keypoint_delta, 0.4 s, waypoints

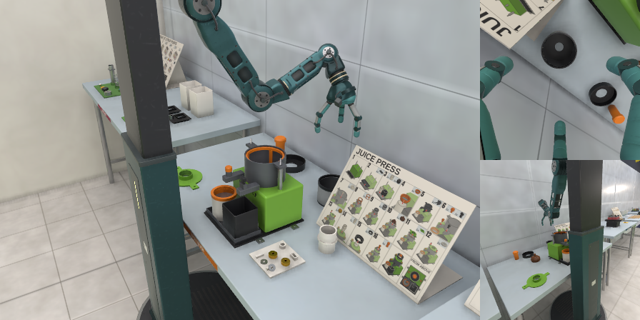R 323 558 1290, 0 100 0, -66 0 75, 128, tips 0 -73 152, 63 36 152, -63 36 152. Base. Camera 860, -1 46 89, 100 2 0

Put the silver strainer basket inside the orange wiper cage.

R498499501498500504503500497t500501500i500500500m500500500 B503500489
